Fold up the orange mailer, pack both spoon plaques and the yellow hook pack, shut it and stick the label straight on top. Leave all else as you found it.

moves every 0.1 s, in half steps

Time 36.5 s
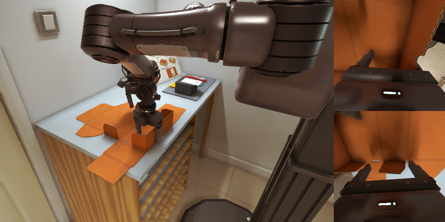C530 R476614454518598490415521548110e531512455 L488624408504600498587496451090e474513349

R512502516
hold
hold
hold
hold
R501502502
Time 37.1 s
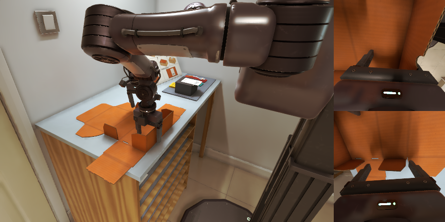C530 R477615454518598490415520548110e532511457 L488624408503600498587496451090e474513349

R500502503
hold
hold
hold
R515496493
R525488486
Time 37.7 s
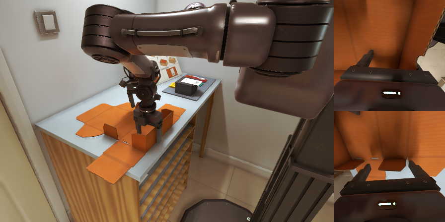C530 R477615454518598490415520548110e532511458 L488624408503600498587496451090e474513349

R526476488501500502500
R528468484
R537466479500500500500
R543470474500500500500
R548476473
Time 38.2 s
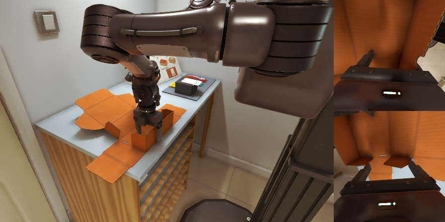C530 R483607451514599492414516549110e539502470 L488624408503600498587496451090e474513349

R546482474499500498500
R534494481
R518502491
hold
hold
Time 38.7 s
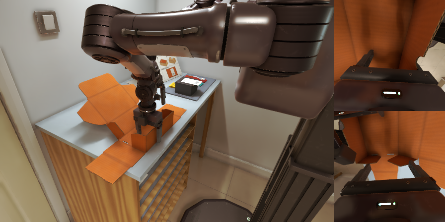C530 R489602447512599493414514549110e544500474 L488624408503600498587496451090e474513349

R514508495498500494460
R520508490
R526510488
R527512486498502494500
R529516485498502494500
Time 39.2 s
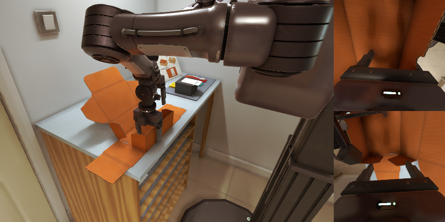C530 R492602446511599494414513550086e545500476 L488624408503600498587496451090e474513349

R527518486
R527518486498500497500
R526518488500500500500e506502508
R520520490502500503500
R514522495505500509500
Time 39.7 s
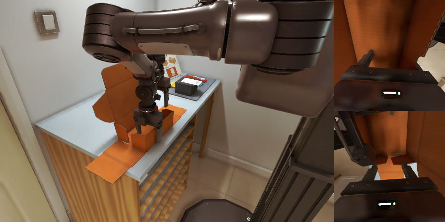C530 R497603443508600496414509551070e548499478 L488624408503600498587496451090e474513349

R509524495508500514500
R509524498508500514500
R506522498
R504518499499500498500
R503516500
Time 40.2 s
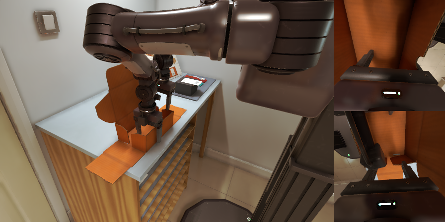C530 R498605442497600502414496551070e550500481 L488624408503600498587496451090e474513349

hold
L504508495
R504516499 L508488494
R507516499 L511460491496500495500
R509516498 L509422495504502505500
L505400496508502514500
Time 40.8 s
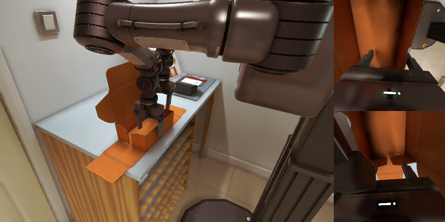C530 R498605442497600502414496551070e551499481 L489612407501600500587499450090e473508346

R509516498 L503410498508502514500e496442478
L500434500506502511500
L498464501503502508500
hold
hold
hold
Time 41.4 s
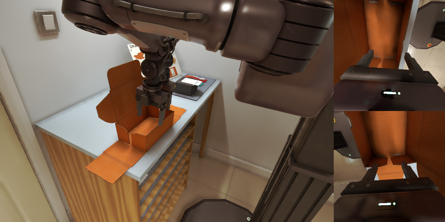C530 R499605442498600501414497551070e551500481 L489601407494600504586508449090e472498342

hold
L502500499
L494498489499492498466
L482496471500480497500
L468494452499466496500
L453490433498452494500
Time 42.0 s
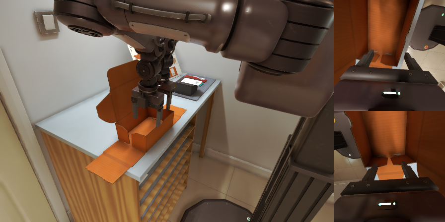C530 R499605442498600501414497551070e551500481 L486600403495600503591506458089e471499335

L444490422498444494500e493498417
L445492419499440496500e499498417
L447498425499440496500e504504426
L449504431498440497500e505510435
L448512437499440498500e507512444
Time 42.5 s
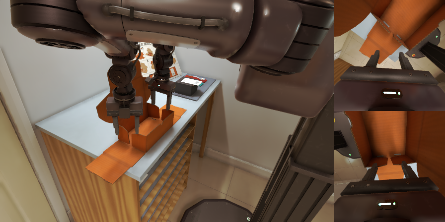C530 R499605442498600501414498551070e551499481 L470599380499600500598501517056e471499313

L450518442498440501500
L453520443498440501500
L451520444498438501500
L450522442498438501500
L451528440500440500500
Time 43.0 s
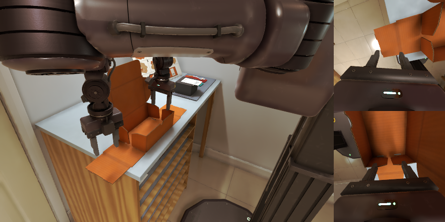C530 R499605442498600501414498551070e551499481 L455604364499600498572502569056e474504301

L452540438505452496500
L455560436514470492500e518524458
L463566440518484491500e514522466
L473556452517494492500
L484534472509500495500
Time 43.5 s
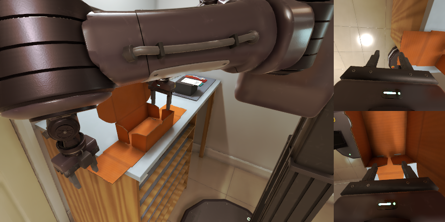C530 R499605441498600501414498551070e551499481 L444619348506599510550488586056e478510291

hold
L501500502
L502498503500500500500
hold
hold
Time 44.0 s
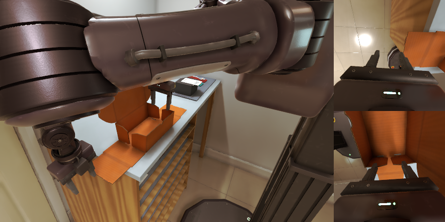C530 R499605441498600501414498551070e551499481 L443621347507599511551487585056e478511291

hold
hold
L502498503
hold
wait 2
L504522505503500500500
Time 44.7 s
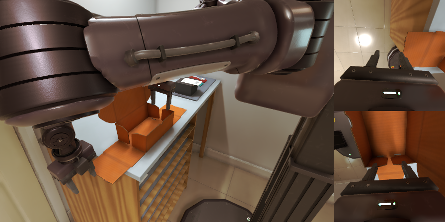C530 R499605441498600501414498551070e551499481 L443621347507599512551486585056e478511291

L506542508506500498500
L510542513
L511528517503500498500
L511502517505500496500
L511478514508500497500
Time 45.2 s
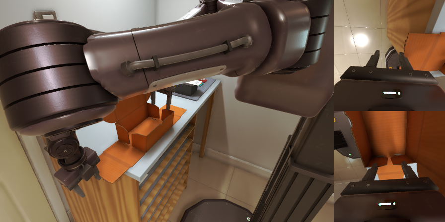C530 R499605441498600501414498551070e551499481 L445628350510598516550481585056e477515294

L512460519515500493500
L517454525523500487500
L522454538529502482500
L528460546531502481500
L532472551525502486500
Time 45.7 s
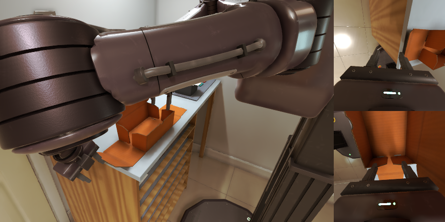C530 R499605441498600501414498551070e551499481 L449618357522590537546456578056e480513287

L533484553515502491500
L532490551509500495500e493502511
L531490549
L532476554498500501500
L532464551
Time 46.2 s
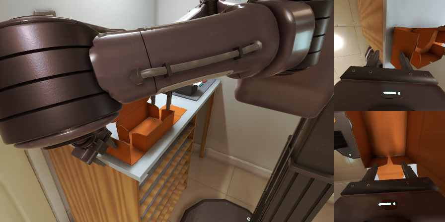C530 R499605441498600501414498551070e551500481 L457614370525587542544451575056e479514289

L532460551497500502500
L532464551
L533472555
L535480559499502498500e481496538
L535488559497502500500
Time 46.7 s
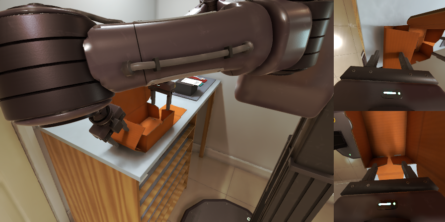C530 R499605441498600501414498551070e551500481 L466605386524588540545453576056e477512294

L534494557497500502500
L533500555
L532504551497500502500
L525516539486500508500
L518528526475500514500
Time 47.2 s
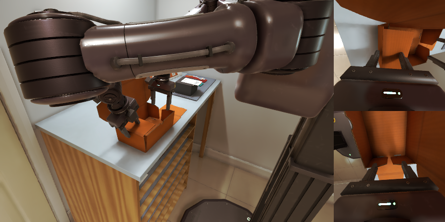C530 R499605441498600501414498551070e551500481 L474607398519592533547462580056e473514306

L508532514471500518500e484494581
L500528503472500522500e489494574
L492522499481498528500e495496555
L487518500490498533500
L484514499497498535500
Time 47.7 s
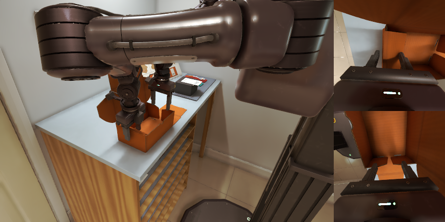C530 R499605441498600501414498551070e551499481 L472613399495599516552489585057e470512321

L483510501500496536500
R506516501 L483508501501496534500
L486506501502498532500
L491504502502498519500
L497502500
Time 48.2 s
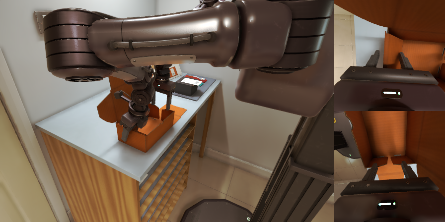C530 R499605441498600501414498551070e551499481 L469615400471594518551500586057e470514324

L499500498498500501500
hold
hold
L499504496500500500460
L498508494500500500460
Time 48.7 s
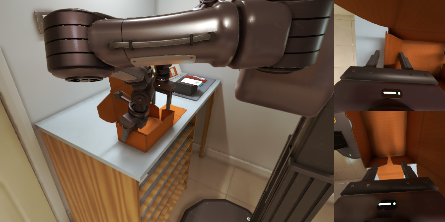C530 R499605441498600501414498551070e551499481 L468616399471594517551500586057e470514324

L497510492500500500460
L498510494
L498512494e501500504
L499514496498500501460
L499514498498500501473
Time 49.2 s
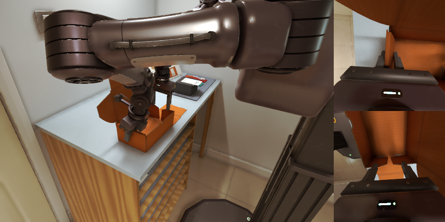C530 R499605441498600501414498551070e551500481 L468618399471594518551499586020e470515324

L494522489
L498534494
L500542497
L500546497
L502544496499500498497
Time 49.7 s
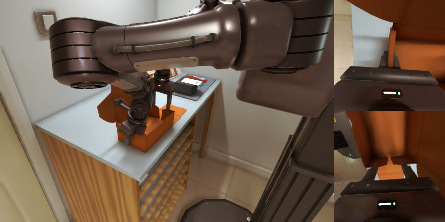C530 R499605441498600501414498551069e550500481 L467622398470594517551501586010e471517325

L502542496500500500504
hold
hold
hold
hold
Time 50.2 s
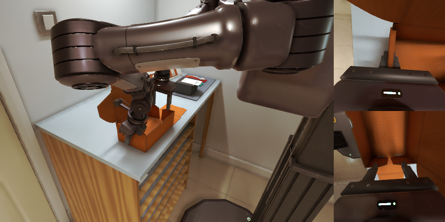C530 R499605441498600501414498551069e550500481 L468622398470594517551501586010e471518325

hold
hold
R503494500 L500530497
R503474500 L502522499
R500456500 L503512500
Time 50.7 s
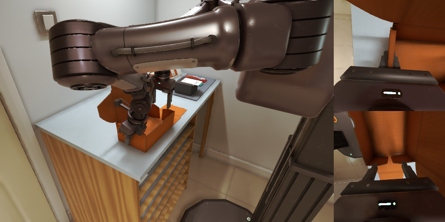C530 R499601442499600501414498551070e551499481 L468622398470594517551501586010e471518324

R502452499 L502506503
R502468499 L502504503e499496508
hold
hold
hold
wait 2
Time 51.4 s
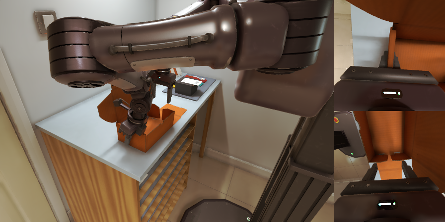C530 R499596441498600501414498551070e553495482 L468622398471594517551501586009e471517325

R504502499
hold
R502500499
hold
hold
R509502505500514500486
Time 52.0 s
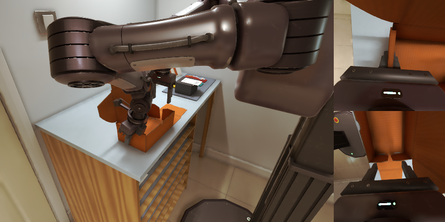C530 R500596441498600501415498552070e553495482 L468622398471594517551501586009e471517325

R519502511500528500500
R528504516500542500500
R534506521499552498500e524510517
R535508526499556498500e529508521
R535508531499558498500e537510525
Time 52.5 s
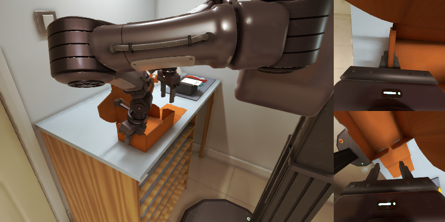C530 R507597447500600501446499584056e559497487 L468622398471594517551501586009e471517325

R534512540500560500500
R532514548500560500500
R529516556502558499500
R526518563502558499500
R526520566502560499500
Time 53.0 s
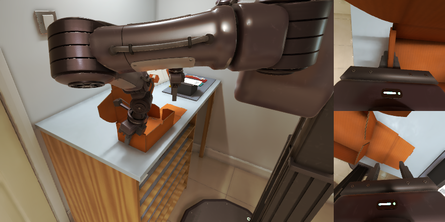C530 R515602462501600501501499600056e572502493 L468622398471594517551501586010e471517325

R526522569503560500500e539508515
R527524570503558500500
R530528571503554500500
R534546573501544502500
R535560571500530500500
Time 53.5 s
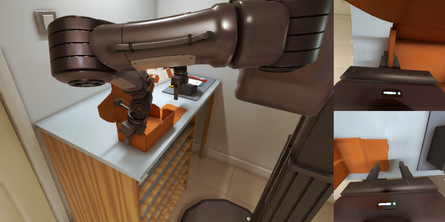C530 R524612482502600502548497588056e584506497 L468622398471594517551501586009e471516325

R533558558500514500500
R522544538
R512522519
hold
R500498497
hold
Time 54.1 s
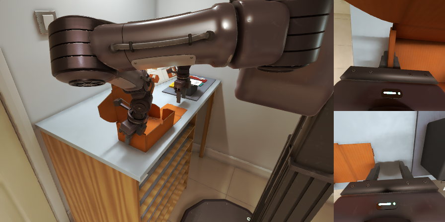C530 R528620490502600502551497586056e588510498 L468622398471594517551501586009e471516325

R500500497
L502504499501500502500
R500498497
R499496496
hold
hold
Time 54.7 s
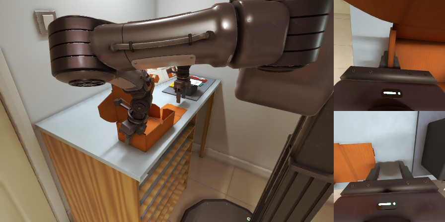C530 R527620489502600502551497586056e588510498 L468622398471594517551501586010e471516325

hold
R502510496
R502522493
R502526493e479510496
R501524494e479508496
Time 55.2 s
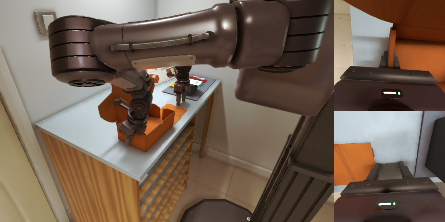C530 R527625488502600502551497586056e586511497 L468622398471594516551501586009e471516325

R496512488
R494504482
R494504482500500500500
R493502485
R495488486492500503500
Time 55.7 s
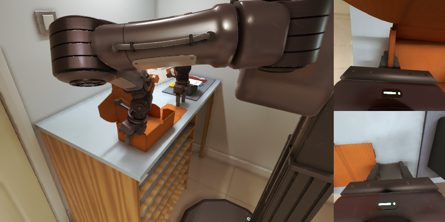C530 R527625487502600502552497586055e585512497 L468622398471594516551501586010e471516325

R492472483485500509500
R490462480474498515500
R488464474466498521500
R481472466461498525500
R478480459458498525500
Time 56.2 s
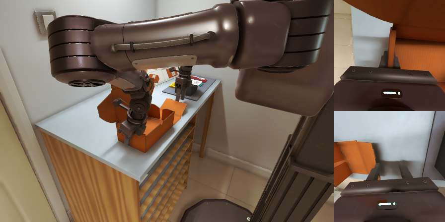C530 R525617483485596475549529582054e597510498 L467622398471594516551501586010e471516324

R472488448462498522500
R467498442471500518500
R468500446483500511500e484510499
R471498449492500506500e473504501
R471484446498500501500
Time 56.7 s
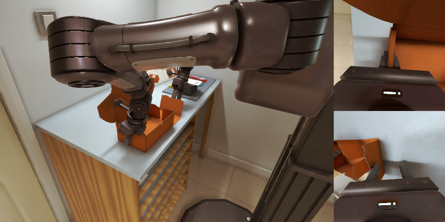C530 R517616471475587458545549575056e598513498 L467622398471594516551501586009e471517324

R470468445502500499500
R471460446503500498500
R471460446503500498500
R469468443
R467478442
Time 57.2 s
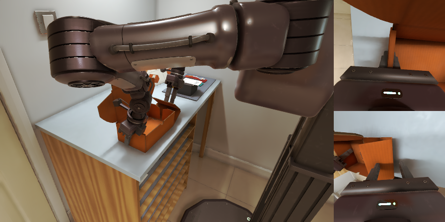C530 R508607455476588460546547576056e591512498 L467622398471594516552501586010e471517325

R467486442
R467492442503498500500e450500491
R469498443e440500488
R471504446505500496500
R477516457514500492500
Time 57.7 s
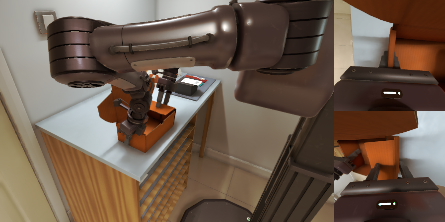C530 R499606440478590463546543578056e578512495 L467622398471594516552501586009e471517325

R484526469521500488500
R492530486528500484500
R499528498533500484500
R498522507535502496500
R496518511535504506500
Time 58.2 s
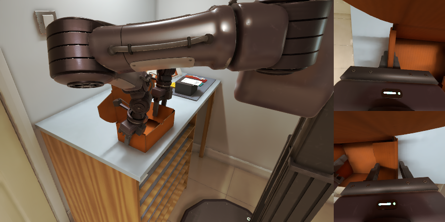C530 R497613438486599490550515585056e560513487 L467622398471594516552501586009e471517325

R494514515534504514500
R492510519532504518500e476494486
R494508518529502518500e478498484
R493506513526502518500e482514484
R498504507516502511500e491516492
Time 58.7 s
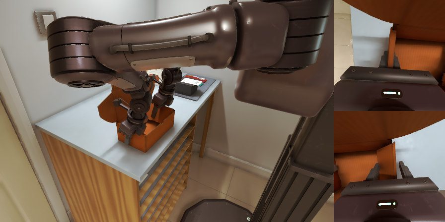C530 R494616442472594517551500586056e554513483 L467622398471594516551501586009e471516325

hold
hold
hold
R502504503500500500460
R505508506500500500460e509514505
R506510508500500500460e512524503
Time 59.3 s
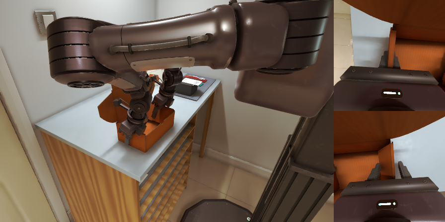C530 R495617443471594517552500586044e554515483 L468622398471594516551501586009e471517325

R506508508502500499460e511522504
R506510505500500500471e506512501
R505512506e503506500
R503516498e500512497
R502524496500500500500e495512494
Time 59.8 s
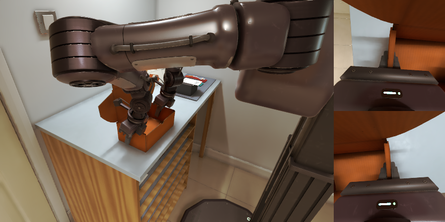C530 R495618445471594518552500586009e557518485 L468622399472594516551500586009e471517325

R502534496e494516492
R502542496499500498497
R502550496499500498505
R504554495
R504550495
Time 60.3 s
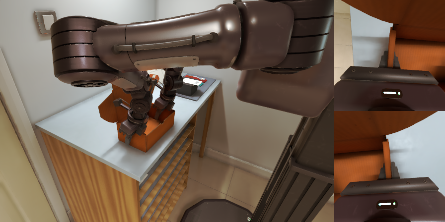C530 R495622445471594518551500586009e556520484 L468622398471594516551501586010e471517325

hold
R497502500 L497502500500500500500
hold
hold
hold
R502500499
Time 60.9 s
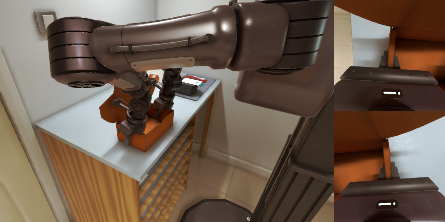C530 R495622445471594518551500586009e556520484 L467622398472595516551500586009e471517325

R502494499 L502494499
R502480499 L500478500
R502472499 L498470501
L501480502
hold
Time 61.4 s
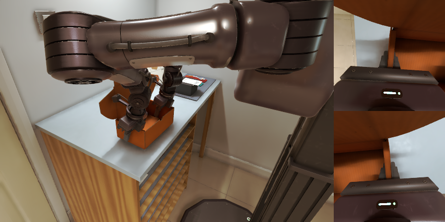C530 R495618445471594518552500586009e557519485 L467618399472594517552501586010e470515324

R502498499
hold
L502498499 B500497500
B500489500
B501477500
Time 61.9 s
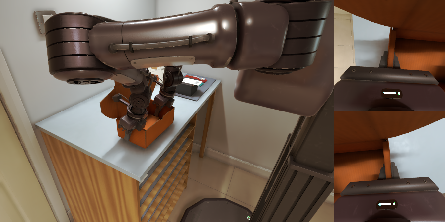C530 R496618447471594518552499586009e558519486 L468618400472594517551500586009e471515326

B501464500
B501453500
B501447500
B501444500
B501444500
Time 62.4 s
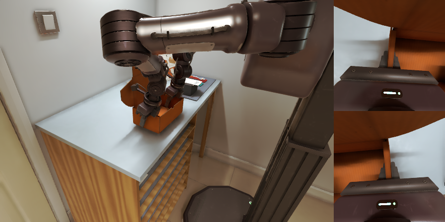C530 R509618472471594517552500586009e570519509 L481618426471594516551501586009e483515349

B502447500
B501453500
R500500497 B501462500
B501474500
B500487500
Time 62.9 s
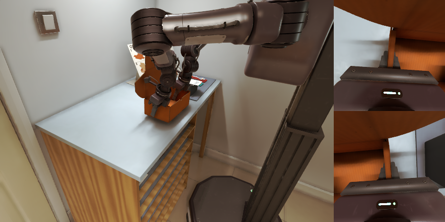C530 R519619492471594517552501586009e580519530 L491618445471594516551501586009e493515369

hold
hold
hold
hold
hold
